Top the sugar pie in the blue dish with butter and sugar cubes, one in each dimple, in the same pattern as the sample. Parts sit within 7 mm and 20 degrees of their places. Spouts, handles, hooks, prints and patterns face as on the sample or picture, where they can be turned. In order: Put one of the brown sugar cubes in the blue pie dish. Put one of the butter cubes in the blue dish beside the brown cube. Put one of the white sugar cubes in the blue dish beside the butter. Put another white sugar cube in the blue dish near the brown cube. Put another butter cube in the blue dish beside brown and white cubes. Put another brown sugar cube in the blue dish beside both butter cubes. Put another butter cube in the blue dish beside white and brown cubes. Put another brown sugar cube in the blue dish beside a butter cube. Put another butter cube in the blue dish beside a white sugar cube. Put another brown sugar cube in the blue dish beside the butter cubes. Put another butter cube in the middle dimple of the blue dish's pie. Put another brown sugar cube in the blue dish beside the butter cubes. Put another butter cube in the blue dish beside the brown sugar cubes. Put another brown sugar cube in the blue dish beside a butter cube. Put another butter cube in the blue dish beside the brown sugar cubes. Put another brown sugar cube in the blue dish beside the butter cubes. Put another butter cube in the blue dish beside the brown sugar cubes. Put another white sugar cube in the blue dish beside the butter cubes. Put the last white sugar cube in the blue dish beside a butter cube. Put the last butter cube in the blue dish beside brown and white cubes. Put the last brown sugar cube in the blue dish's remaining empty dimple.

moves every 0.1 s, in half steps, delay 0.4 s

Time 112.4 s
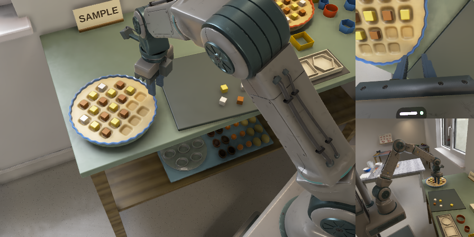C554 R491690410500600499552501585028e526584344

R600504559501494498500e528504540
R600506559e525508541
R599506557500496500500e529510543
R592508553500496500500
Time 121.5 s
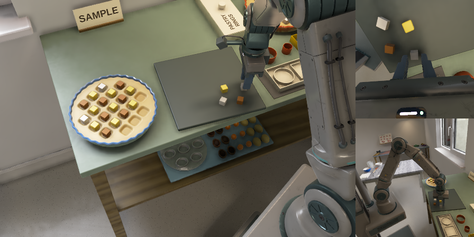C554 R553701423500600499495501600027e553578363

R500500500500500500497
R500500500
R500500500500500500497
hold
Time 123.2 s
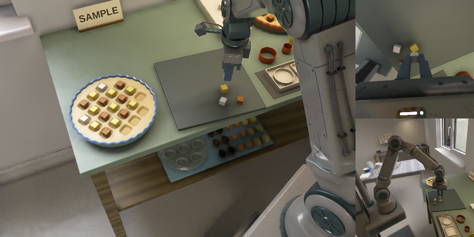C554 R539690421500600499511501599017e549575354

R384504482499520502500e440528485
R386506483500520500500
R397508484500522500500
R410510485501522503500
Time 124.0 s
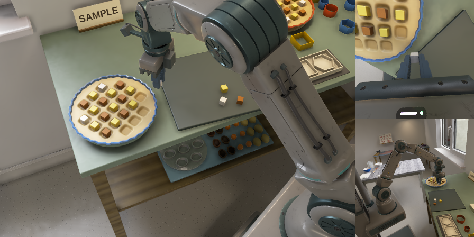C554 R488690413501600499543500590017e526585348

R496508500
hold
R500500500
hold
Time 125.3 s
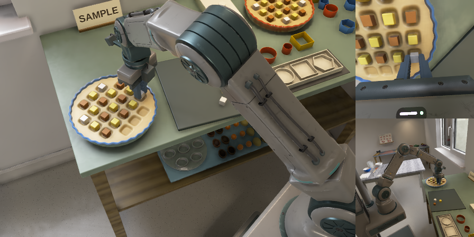C554 R478699411501600499556500583017e517593348

hold
hold
hold
R500486500
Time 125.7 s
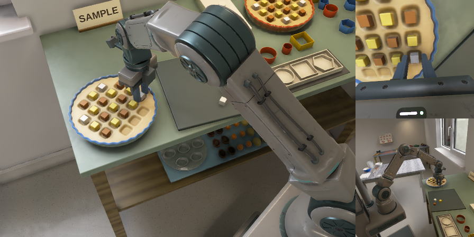C554 R478701411500600499556501583027e517594349

R504470500
R522458498
R542456498501498498500
R572464498501496498500e539458483
R596476496500496500500e549454486
R610488495500496500500e558456491
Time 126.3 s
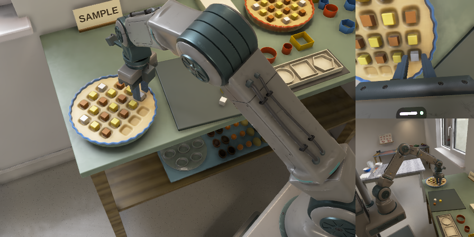C554 R478698411500600499556501583027e518593349

R616494497500494500500e557460495
R616498497500494500500
R614502496500496500500
R608508495501496498500
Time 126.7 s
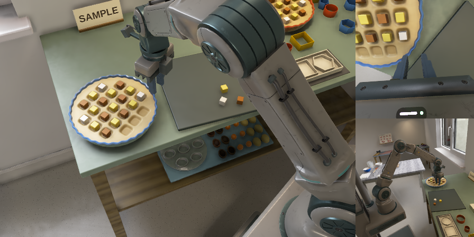C554 R492691411500600499554501584027e526584345

R598512497499496497500
R579518498498494499500
R560522499
R535522499501496498500
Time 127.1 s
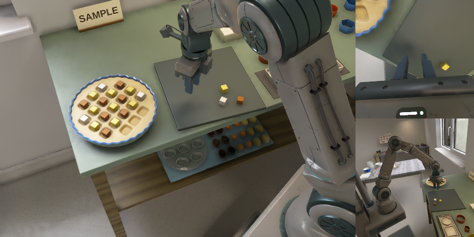C554 R517690410499600499551501586027e539576345

R517518498
R504512500500498500500
hold
R500500500
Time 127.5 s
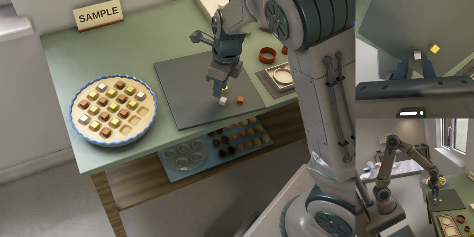C554 R534694409500600499548501588027e546574347

hold
R500502500
R503514499
R503528499
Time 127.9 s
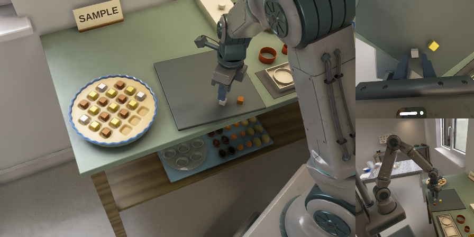C554 R536696409500600499546501589027e546574349

R502532501
R500528500500498500497
R500518500500498500496
R500508500500500500500
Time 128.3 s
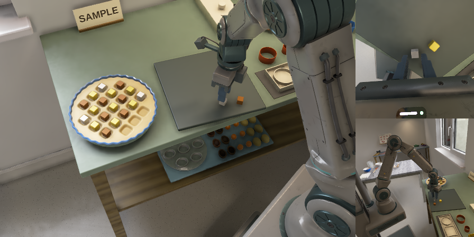C554 R536698409500600499546501589027e545575349

R500502500500500500497
hold
R500500500500500500497
hold
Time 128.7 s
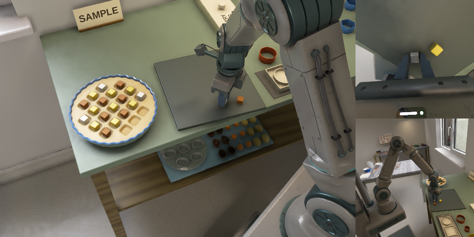C554 R537703409500600499546501589023e544577353

R500498500500500500497
R500486500
R498470499
R489452496500502500496
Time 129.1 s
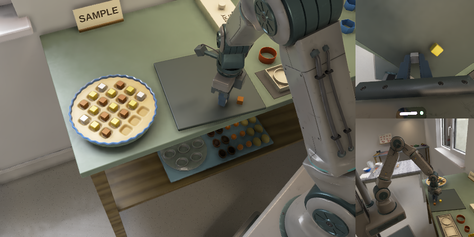C554 R537703409500600499546501589017e543577353

R474444490500504500509
R440450476500504500500
R412464465500504500500e479494454
R395478458500504500500e468502459
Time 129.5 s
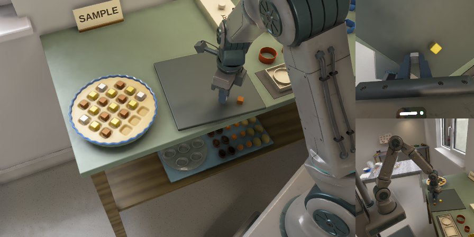C554 R536699409500600499546501589016e544576351

R393488457500504500500e465506467
R393494457500504500500e462510474
R393498457499504502500e458514477
R392500456499504502500
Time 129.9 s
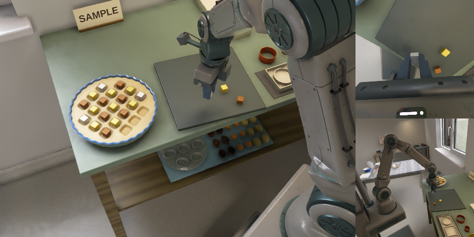C554 R522690403500600499549500587017e544573342

R392504459500504500500
R394508460500504500500
R400510461499504502500
R418514466499504502500
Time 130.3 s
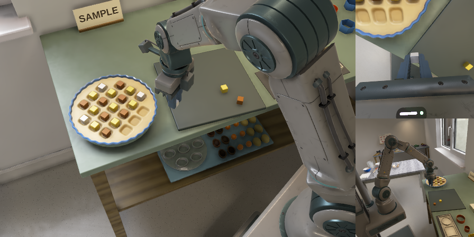C554 R499688394500600499551500586017e536575336

R437518474499504502500
R459520484500504500500
R479518493
R492510498
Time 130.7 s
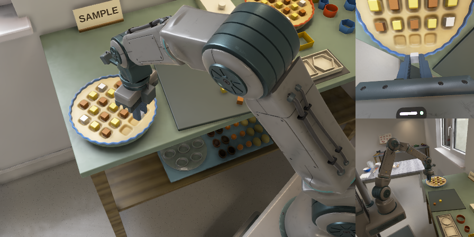C554 R477690386501600499554500584017e525580332

hold
hold
hold
hold
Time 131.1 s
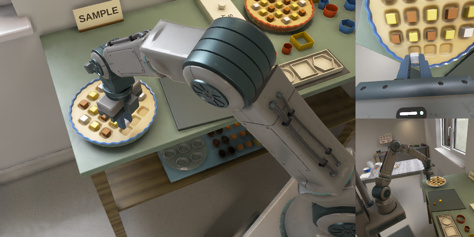C554 R469694383501600499556500583017e519585331

R503514499500502500500
R503526499
R500530500
R500524500
R500516500
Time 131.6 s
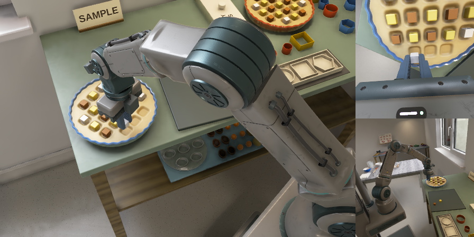C554 R469694383501600499556500583017e519585331

R500508500499500502510
R500504500
hold
hold
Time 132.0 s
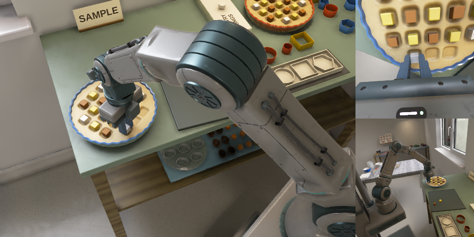C554 R470700383501600499556500583017e517587332

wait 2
R500482500
R505464503
R526454514502506501500e525478488
R553458529500514500500
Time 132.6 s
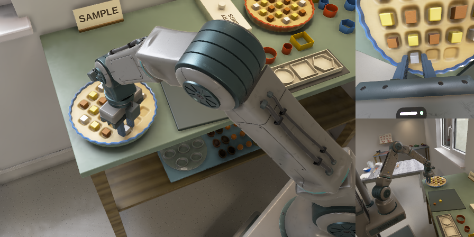C554 R470701383500600499556501583027e517587333

R577468542500520500500
R594480554500522500500
R602490556501524498500
R602494556501524498500
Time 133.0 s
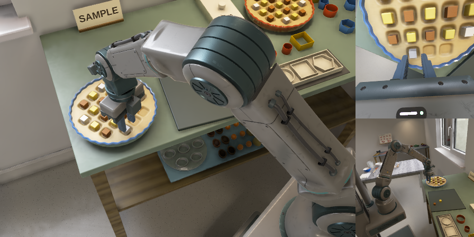C554 R472695384500600499558501582027e520584331

R600496555500524500500
R601498558500524500500
R602502556498524499500e519496528
R602504556499524497500
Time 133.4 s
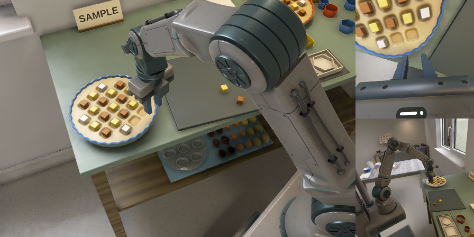C554 R490690394500600499570501571027e528579335

R602508556501522498500
R597512556500522500500
R584516546500524500500
R565520536501524498500
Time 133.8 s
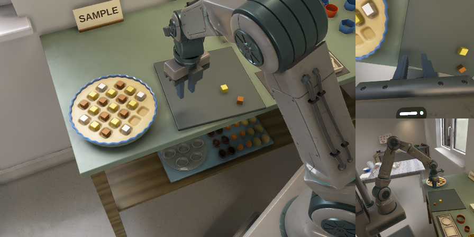C554 R512690406500600499582501558027e535577341

R540522522501520498500
R521520512500514500500
R509512505
hold
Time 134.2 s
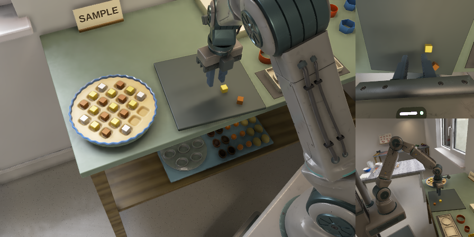C554 R532692417500600499590501543027e538578350

hold
hold
R498514499500498500500
R498528499500496500500
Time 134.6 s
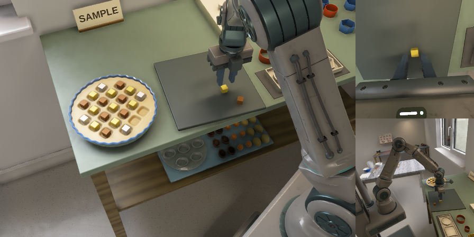C554 R538696420500600499595501533027e538580354

R500534500
R500528500500498500497
R500518500500500500496
R500510500
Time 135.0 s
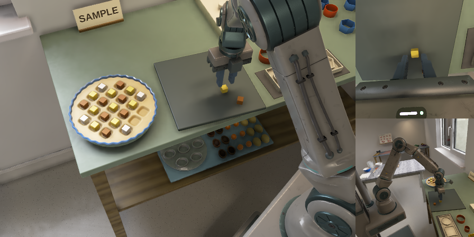C554 R538698420500600499594500534027e538581354

hold
hold
R500500500500500500497
hold
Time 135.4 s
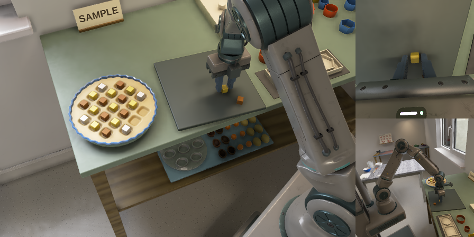C554 R538703420500600499594500535027e537583357

R500500500500500500497
hold
hold
R500486500
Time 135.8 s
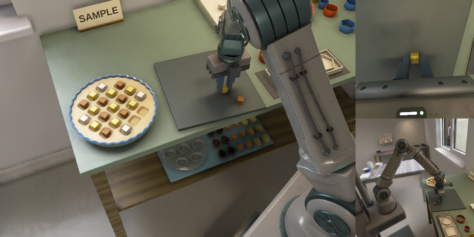C554 R538703420500600499594500535020e536583358

R498470499500498500500
R491454495500492500500
R479444488500486500500e506476460
R448450474500482500500
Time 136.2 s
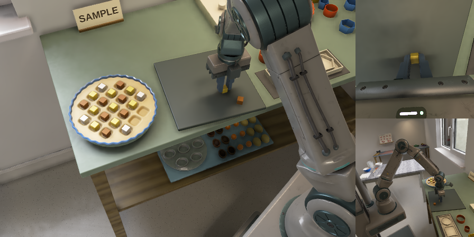C554 R538703420500600499594500535018e536583358

R418462462500478500500
R402476455500478500500
R396486452500478500500
R395494449500476500500
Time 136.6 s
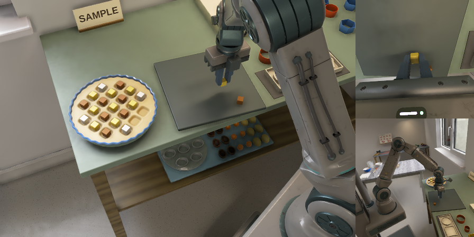C554 R535693419500600499591500541018e538579352

R395498449500476500500
R395500451500478500500
R396504452500478500500e462516474
R401508452499476502500e461520476
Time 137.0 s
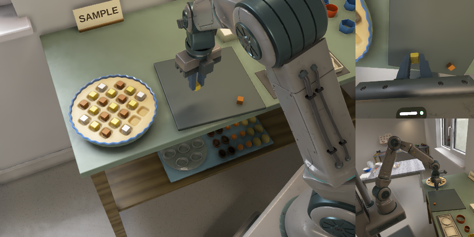C554 R514688409500600499583500556018e535577343

R406510455499476502500e464520482
R422514464499478502500
R440518472500478500500
R464518482500482500500
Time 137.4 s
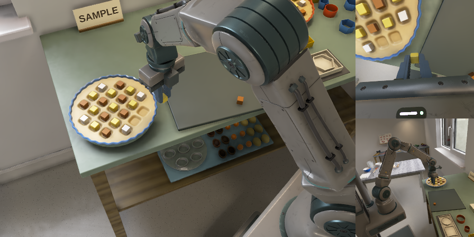C554 R491689398501600499572500569018e529579337

R481518489500488500500
R494510499501494503500
hold
hold
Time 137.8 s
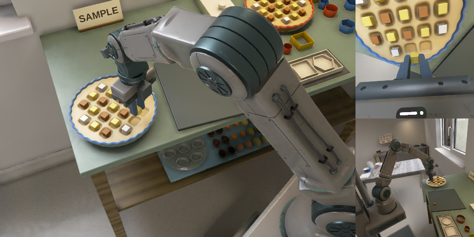C554 R476692391501600499560500580018e522584334

R500500500
R500502500
R500514500
R500524500
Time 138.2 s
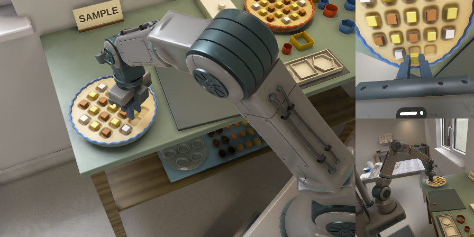C554 R475694390500600499556501583018e520585335

R500528500
R502524501
R502516501
R500508500500500500510
